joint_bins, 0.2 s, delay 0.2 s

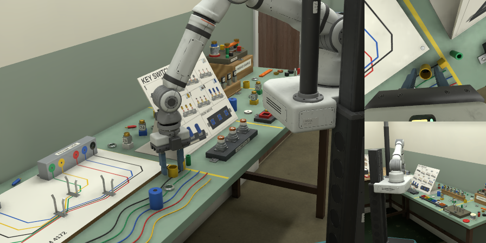R joints -101 58 91 0 31 84, -47 571 25, 0 -1 -100, 28 -96 1, 45. Torso joints 598. Base. Camera -1386 771 683, 92 -16 -35, -20 -98 -6

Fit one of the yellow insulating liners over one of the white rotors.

128 128 128 128 128 126 60 128 128 128 128
